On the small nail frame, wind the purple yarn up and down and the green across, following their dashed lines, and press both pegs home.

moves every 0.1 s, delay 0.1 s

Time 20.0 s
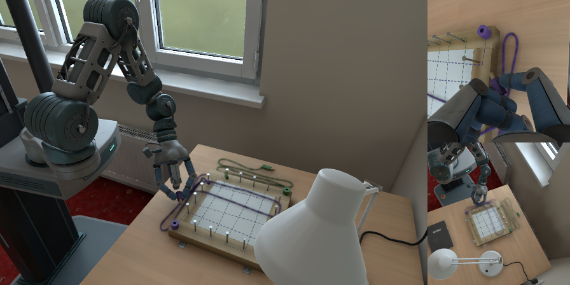C535 R473653403520578441474563574000t500521628i514500656m500481596r483500657e440536431

R486499466e491497480
R489496472e488496478
R495489484e488494480
R503482496e487489481
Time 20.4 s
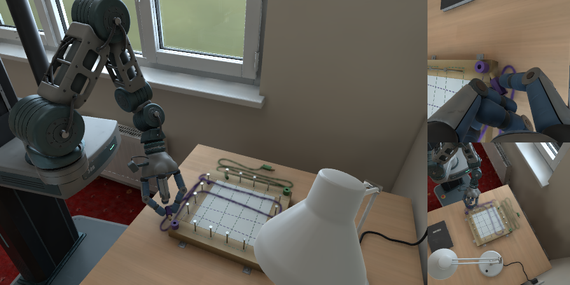C535 R467653389521578441475563574000t500521628i514500656m500481596r483500657e437534423

R510476504
R516476506
R526484505
R535492502
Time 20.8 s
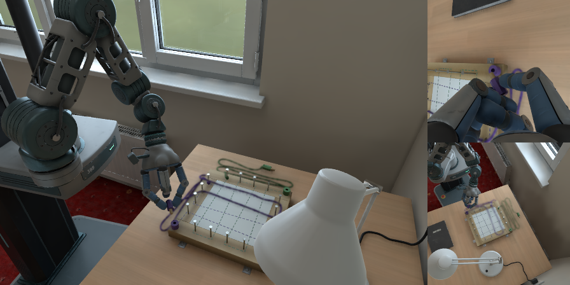C535 R470644389521578441474562574000t500521628i514500656m500481596r483500657e433529416

R540498498
R541500495499499499500
R540500493499498499500
R539500491499498499500
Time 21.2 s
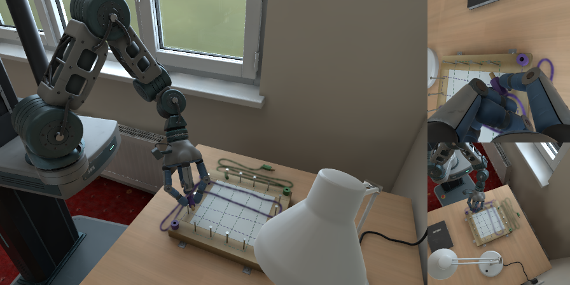C535 R486642389520578441474563573000t500521628i514500656m500481596r483500657e442531415

R538500491500498499500
R533500492499498499500
R520500495499498499500
hold
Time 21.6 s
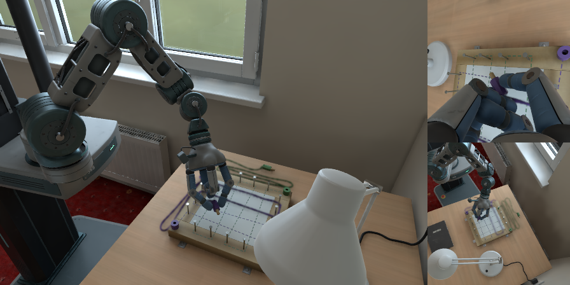C535 R502642385522577440473564572000t500521628i514500656m500481596r483500657e451535414

hold
hold
hold
R514500500500499500500
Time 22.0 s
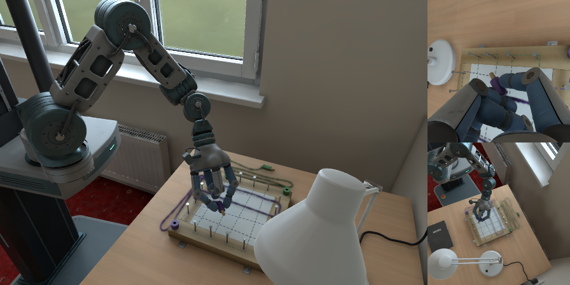C535 R504642385523577440472564572000t500521628i514500656m500481596r483500657e452535414

R528499500
R538500500500498499500
R540500499499498499500
R541499499499498499500
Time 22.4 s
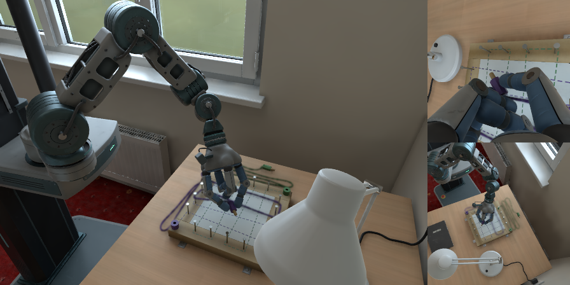C535 R513642385524577441471564571000t500521628i514500656m500481596r483500657e457538414

R541500499499497499500
R540499496
R540499493
R540500489e520520495
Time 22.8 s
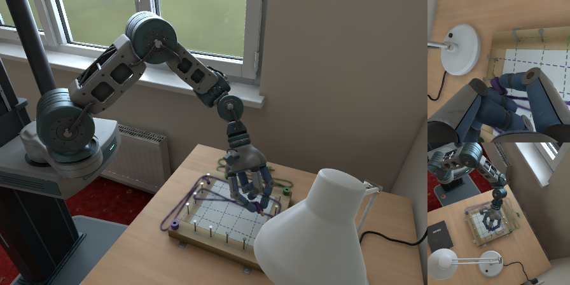C535 R530642384526576440470565570000t500521628i514500656m500481596r483500657e467544415

R538500486
R537500483
R537501484
R530505486
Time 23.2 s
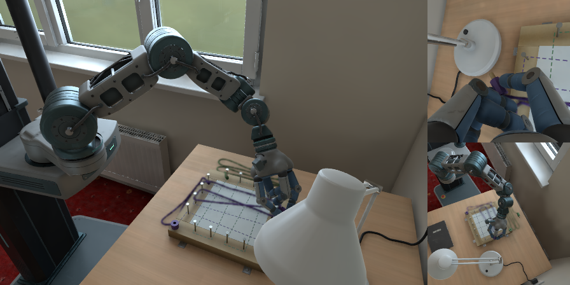C535 R547642378526576440470565570000t500521628i514500656m500481596r483500657e476552413

R521510488
R512519489
R505525489
R497521483
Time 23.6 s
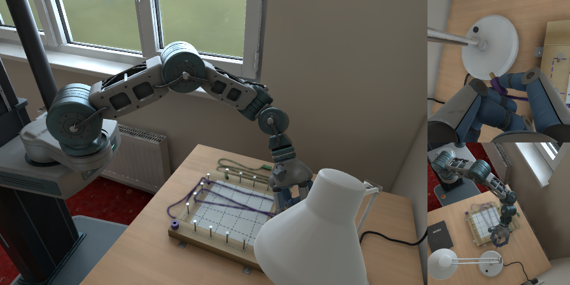C535 R556646373526576440470565570000t500521628i514500656m500481596r483500657e483560412

R492513477
R488507471
R486503470500499500500
R485500470
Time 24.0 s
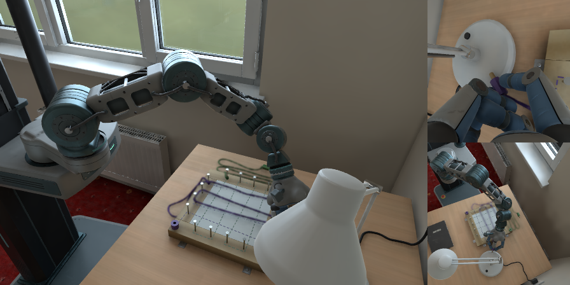C535 R554653363527576440470566569000t500521628i514500656m500481596r483500657e483562406

R485500469
R486501469e490496477
R486500469
R487498472
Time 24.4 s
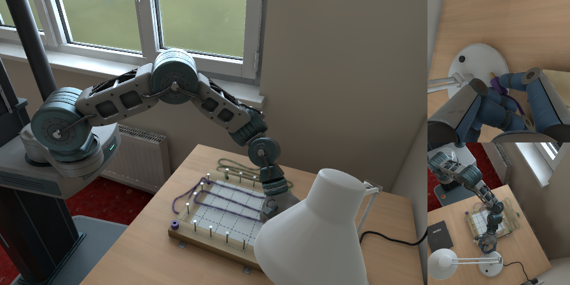C535 R548653351527576440469566569000t500521628i514500656m500481596r483500657e479559397

R489495479
R493486491
R496478503
R496476513
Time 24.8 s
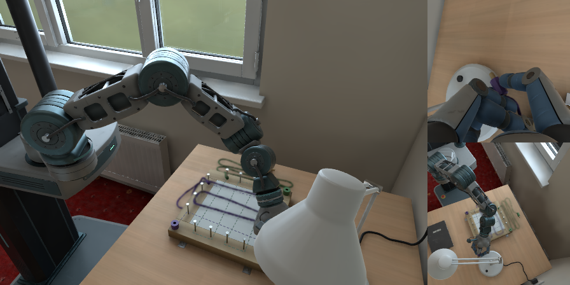C535 R543651342527576440469565569000t500521628i514500656m500481596r483500657e475555391

R492479518
R484486521
R478494523
R475499523
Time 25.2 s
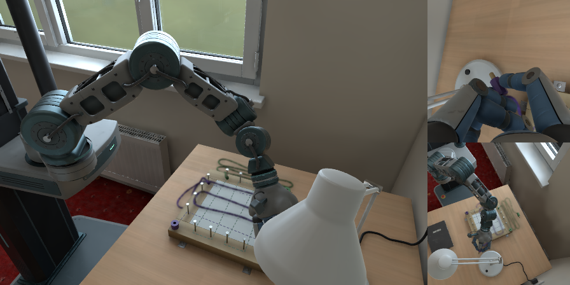C535 R540642349527576441469565569000t500521628i514500656m500481596r483500657e471547394

R475500523
R475500522500501501500
R474500522501502501500e487491511
R474500522501503501500e485494510
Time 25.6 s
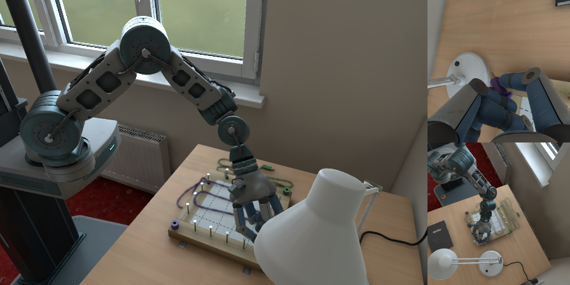C535 R529642358527575440469566569000t500521628i514500656m500481596r483500657e465542400

R473500521e486493511
R474500521501502501500
R474501522
R474500522501502500500
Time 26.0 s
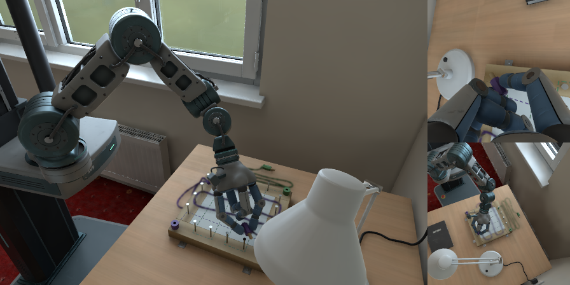C535 R518642368525576440471565571000t500521628i514500656m500481596r483500657e459538404

R473500521
R474500521501502501500
R474500522
R474500522500502501500
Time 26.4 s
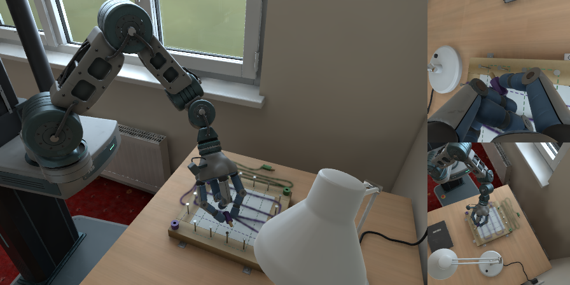C535 R507642377524577441473564572000t500521628i514500656m500481596r483500657e454535409

R473500521500502501500
R473500521501502501500
R473500521501502501500
R472500519
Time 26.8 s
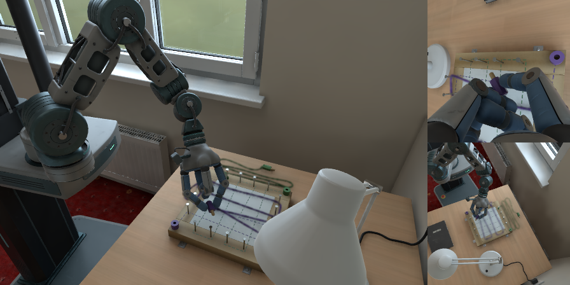C535 R496642386522577441474563573000t500521628i514500656m500481596r483500657e448532415

R471500517e483496508
R470500515e480496505
R469500514
R471502513
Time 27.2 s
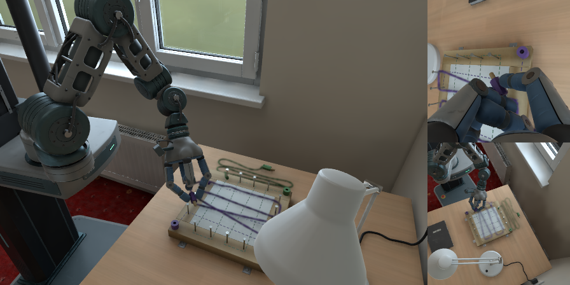C535 R483642393521578441475563573000t500521628i514500656m500481596r483500657e441530419

R473505511
R479513506
R485522501
R489525494
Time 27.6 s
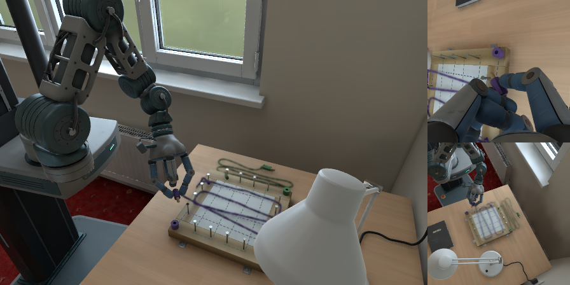C535 R472644398522578441475563573000t500521628i514500656m500481596r483500657e436530422

R490521487
R488513479e499508495
R487506473e492501485
R486501469e490500480
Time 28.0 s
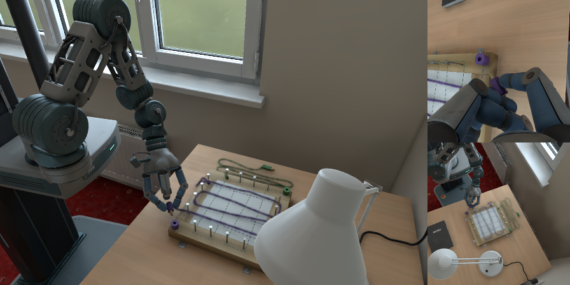C535 R468653393521578440475563573000t500521628i514500656m500481596r483500657e437535425

R487499468e490499479
R489499468e490498478
R491498468e491499477
R493497468e489498475
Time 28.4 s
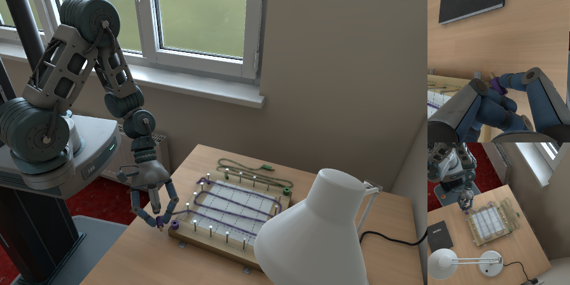C535 R462653380521578441475563573000t500521628i514500656m500481596r483500657e433535417

R495497470e491498477
R496498481e498499488
Re500498497
hold
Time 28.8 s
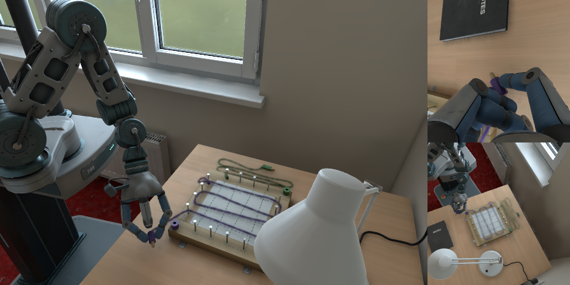C535 R460652368521578441475563574000t500521628i514500656m500481596r483500657e430534408

hold
hold
hold
hold
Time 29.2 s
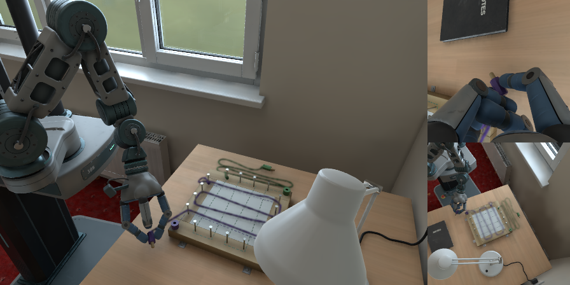C535 R460652368521578441474563573000t500521628i514500656m500481596r483500657e430534408

hold
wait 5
R502487502503510492500
R504476503507519483500
R504473504509524479500
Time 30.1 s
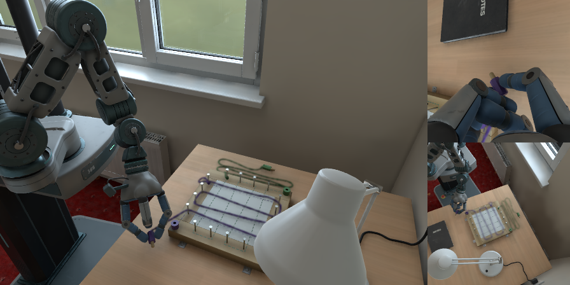C535 R460650368521578441481563575000t500521628i514500656m500481596r483500657e429533407

R503478504509526478500
R503486504509527479500
R502492504509527479500
R502495504510526479500e485500496
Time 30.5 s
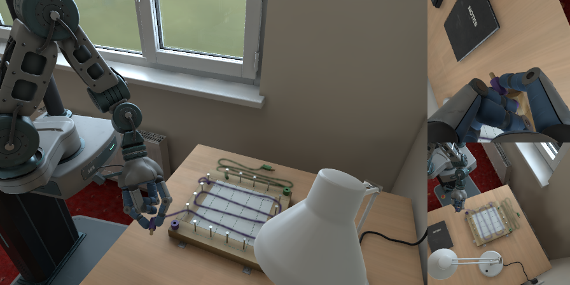C535 R461641370524578443528551581000t500521628i514500656m500481596r483500657e419527401

R502496504510526479500
R502497504510527479500
R503499505510526480500
R503499505511526479500e498499500
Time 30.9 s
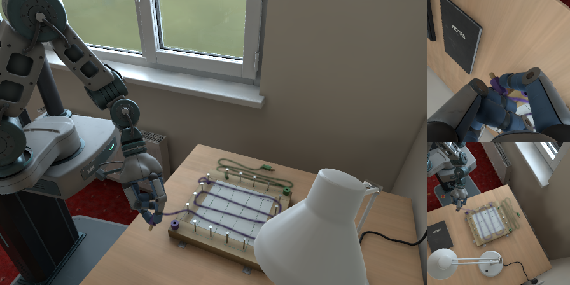C535 R462639372526579444570525567000t500521628i514500656m500481596r483500657e414527401

R503499505511526479500e502499501
R505500505511526479500e501501502
R505501506511526478500e502502504
R505501506510526478500e502504506
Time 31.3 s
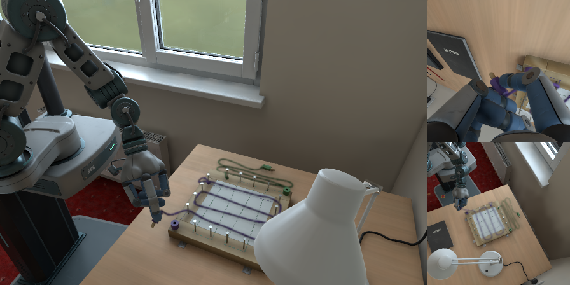C535 R464639374529579446593491537000t500521628i514500656m500481596r483500657e414527401

R506502506510525478500e503503507
R506501505511525478500e505504506
R507501505511525478500e507503507
R508502505510525479500e508505509
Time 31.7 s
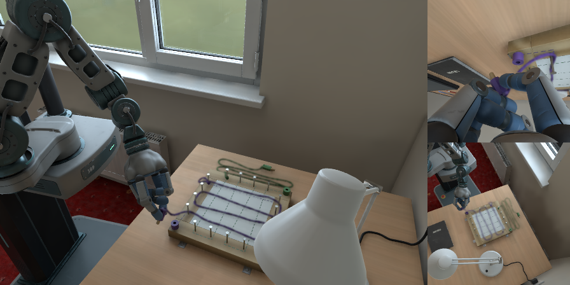C535 R467640377534577446591458498000t500521628i514500656m500481596r483500657e415528404

R508502505510524479500e510507510
R508502506509522480500e510506511
R509502505508520481500e510506511
R509503505508518483500e510507510
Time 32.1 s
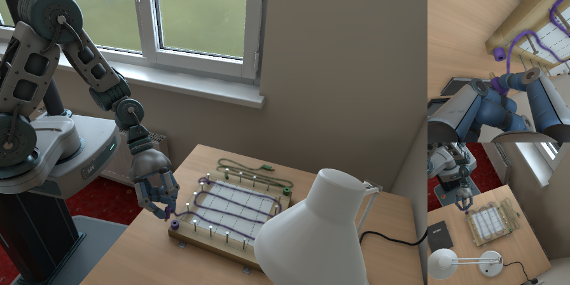C535 R470640379538573444568437463000t500521628i514500656m500481596r483500657e419530408

R507504503507515485500e510507510
R504506502504509490500
R502508502
R501506501
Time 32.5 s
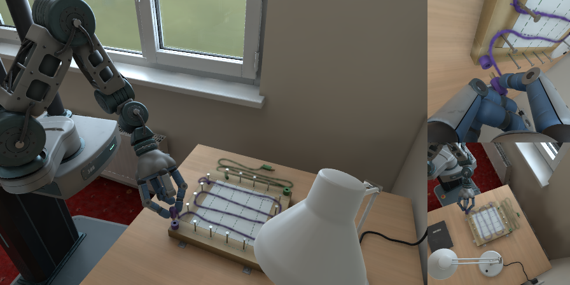C535 R473642380540570442544429445000t500521628i514500656m500481596r483500657e423533412

R500503500500500500500
hold
hold
hold
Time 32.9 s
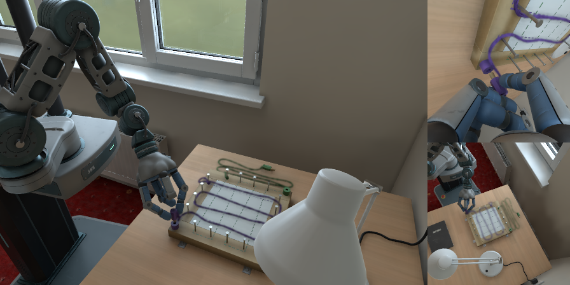C535 R473644380541570442543429444000t500521628i514500656m500481596r483500657e424534413

R500501500
R499503500
R499503500
R500503500
R500503500
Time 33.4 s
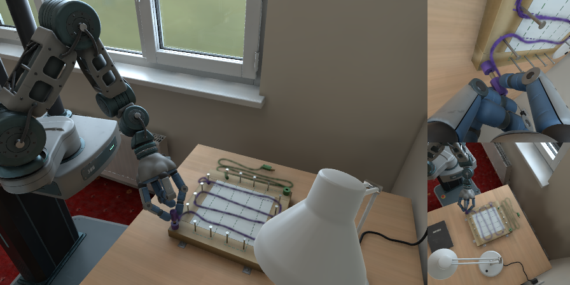C535 R473645380541570442543429444000t500521628i514500656m500481596r483500657e424535414

R500503500
R500503501
R500503500
hold
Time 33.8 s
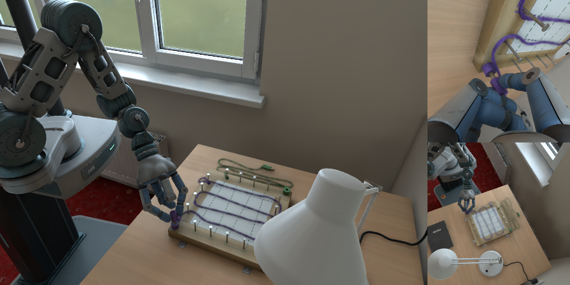C535 R473646380541570442543429444000t500521628i514500656m500481596r483500657e425536414

hold
R500500500
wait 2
Ri507500500r493500500
hold
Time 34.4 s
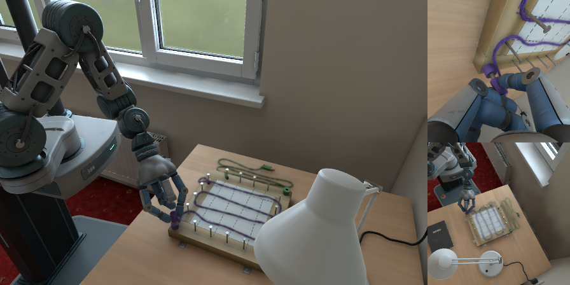C535 R473646380541570442543429444000t500521628i514500656m500481596r483500657e425536414

Ri507500499r493500499
Ri508500500r494500500
Ri503500501r498500501
Rr500500501
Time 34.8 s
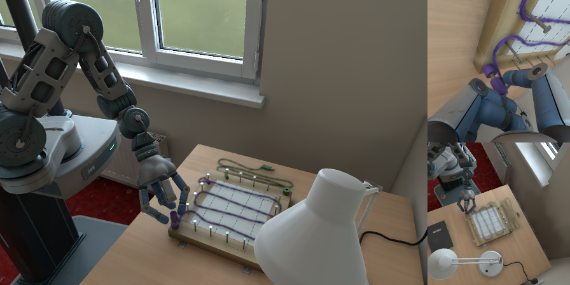C535 R473646380541570442543429444000t500521628i523500656m500481596r475500656e425536414

Ri499500502
hold
hold
Ri499500500
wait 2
R498490503506501504500
R497480504512501508500
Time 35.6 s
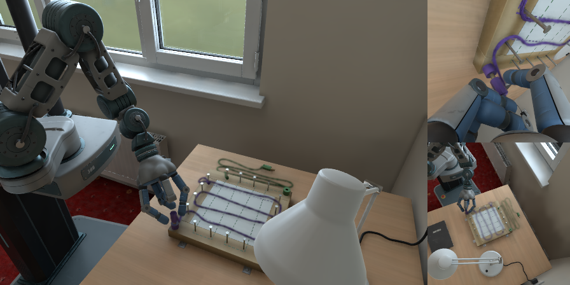C535 R473646381540571442543430444000t500521628i522500658m500481596r476500657e425536414

R500477497515500509500
R505481491514500508500
R505489493509500505500
R502496497
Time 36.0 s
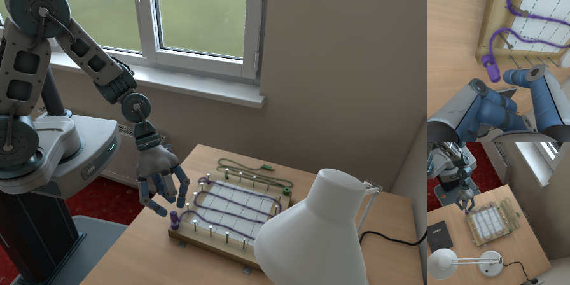C535 R473638380531585457550447431000t500521628i522500658m500481596r476500657e418524398

hold
hold
Ri493500501r507500501
hold
Ri493500500r507500500
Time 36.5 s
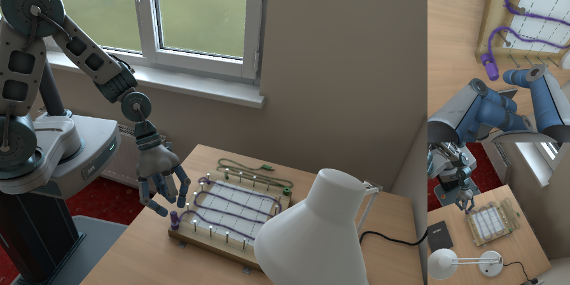C535 R473638379531586458551448431000t500521628i521500658m500481596r477500657e417523395

Ri490500498r508500500
Ri491500498r509500499
Rr509500498
Ri497500499
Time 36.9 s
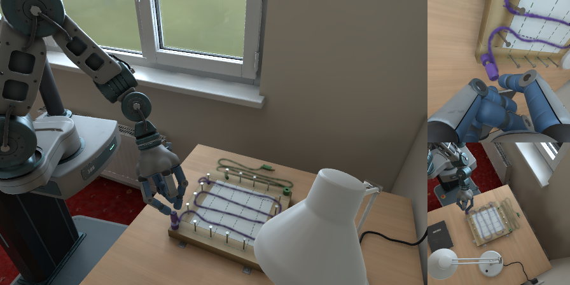C535 R473638379531586458551448431000t500521628i510500657m500481596r486500658e417523395

hold
hold
R500503500
R500505500
R500506500501500500500
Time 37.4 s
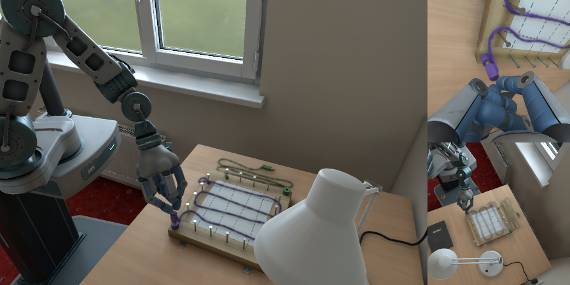C535 R473638379531586458551448431000t500521628i508500657m500481596r491500657e417524396

R500505500
R500504500
R500503500i498500499
R500504500
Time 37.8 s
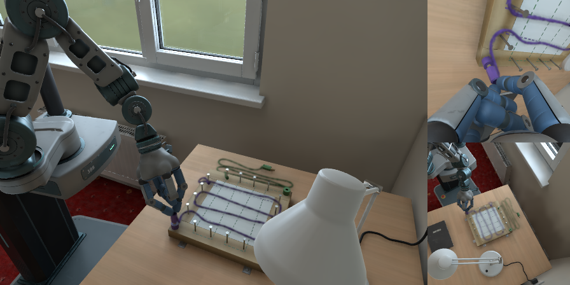C535 R473640380531586459550449430000t500521628i508500657m500481596r491500657e419524396

R500504500i497500498r502500499
R500505500i496500498r503500499
R500506500i495500498r505500499
R500508500r506500498
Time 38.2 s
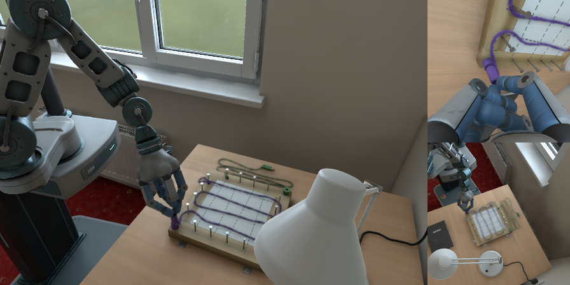C535 R473641380531586459550449430000t500521628i508500656m500481596r491500657e420525397

R501509500i494500497r507500497
R500508500i493500497r508500496
R499510500i493500497r511500494
R499512500500500501500r512500493
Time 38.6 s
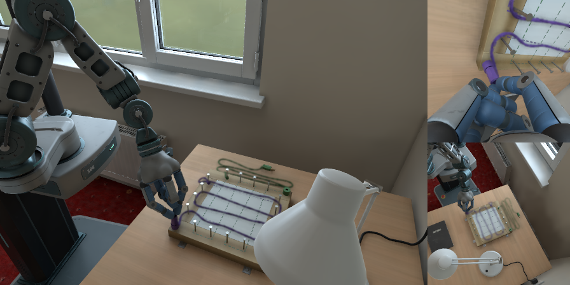C535 R474643380531586459550448431000t500521628i507500656m500481596r490500658e421526397

R499514500
R499514499i500500501r504500498
Ri501500501r507500496
Ri502500502r509500495
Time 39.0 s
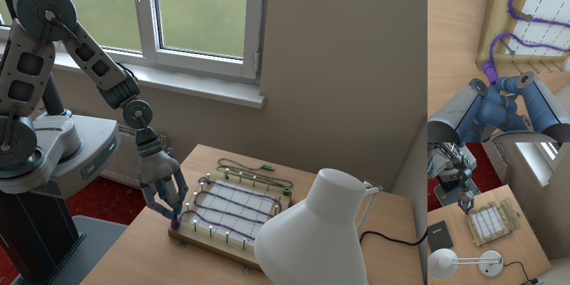C535 R474643380532585458549447431000t500521628i507500655m500481596r489500658e421526398

Rr511500494
Ri500500501r512500494
R499507500i499500501r511500496
R499497501
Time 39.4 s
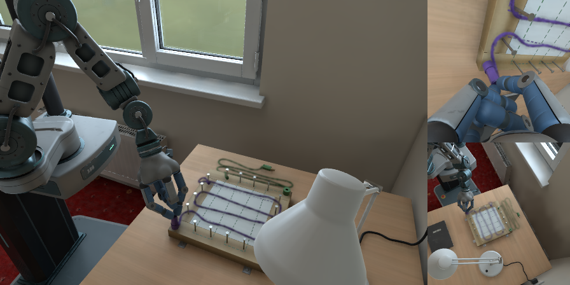C535 R474643379532585458549447431000t500521628i509500656m500481596r491500656e421526398

R499484503
R501471505500498501500i497500498r501500499
R504470510497493503500
R511479515494485506500i497500497
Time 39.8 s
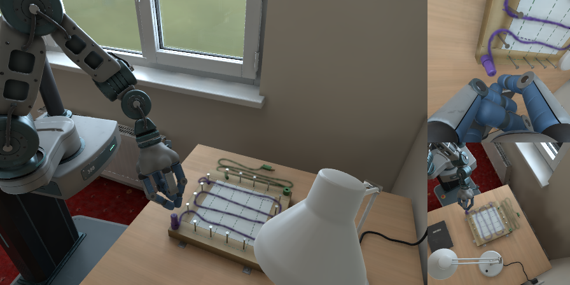C535 R474635381531586459552449432000t500521628i510500658m500481596r494500656e417523395

R516489521491477509500
R518496522489472510500
R517500521487469511500i498500500
R517501519486468512500
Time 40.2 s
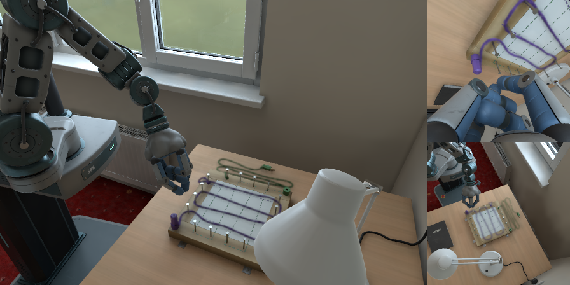C535 R480631389534584459577450462000t500521628i509500656m500481596r492500656e418521397

R517501519486468512500
R516501519486468511500
R516501519486468511500
R516501519485468511500i499500499
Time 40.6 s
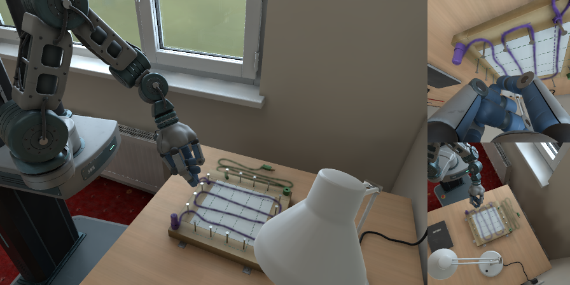C535 R487631397539582459592462512000t500521628i509500657m500481596r492500657e425522403

R518501521485469511500
R519501523484469511500e512507517
R520501525484469511500
R520501526483469511500
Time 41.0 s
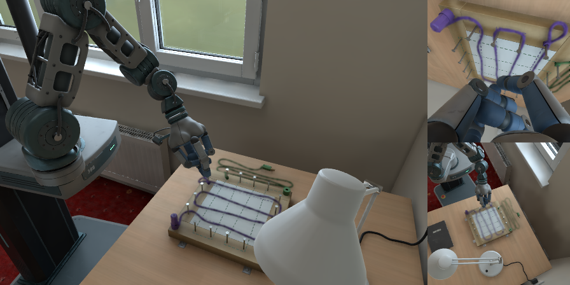C535 R495631406544580460580485558000t500521628i509500657m500481596r492500657e430524409

R522502528483469511500
R522502528483470511500
R521502528483470510500
R522502529482469510500
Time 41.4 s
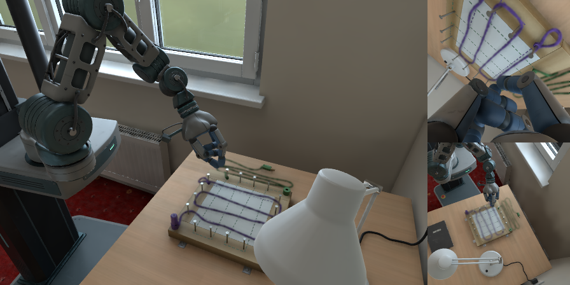C535 R504632418549578461548514587000t500521628i509500657m500481596r492500657e437527418

R522503529481469510500
R522505529481470509500
R522507530481470509500
R522508530481470509500
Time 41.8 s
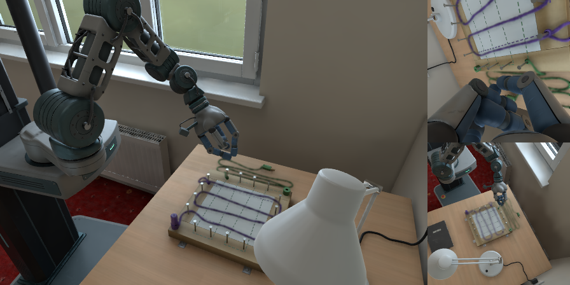C535 R514634430554575463503542591000t500521628i509500657m500481596r492500657e444530428

R522510530480471509500
R521513529480471509500
R521515529480471509500
R521517529480471508500e514521524
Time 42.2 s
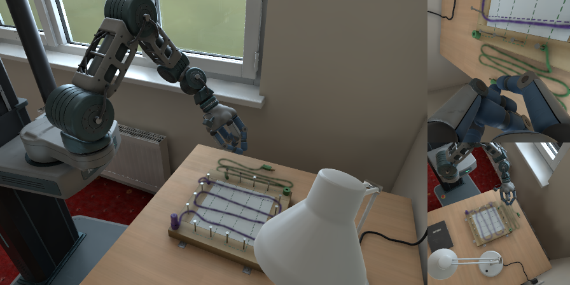C535 R523638443559573466461563567000t500521628i509500657m500481596r492500657e450536439

R518516526482475507500e511520520
R514512520486481505500
R509507512491488503500
R504504506496494501500
